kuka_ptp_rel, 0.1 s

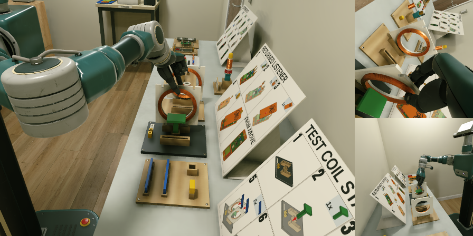R joints 99 47 -93 116 -101 47 166, 530 -12 171, 45 -4 -89, 15 99 3, 9, tips 15 32 124, 25 56 126, 6 57 125, -10 43 56, -22 42 51. Torso joints 655. Base. Camera 460 -763 526, 8 85 -52, 100 -7 4

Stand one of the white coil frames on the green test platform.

PTP_REL {A1 -0.13, A2 -0.03, A3 -0.05, A4 0.05, A5 -0.23, A6 -0.07, A7 0.13}
GRIP(0.0)
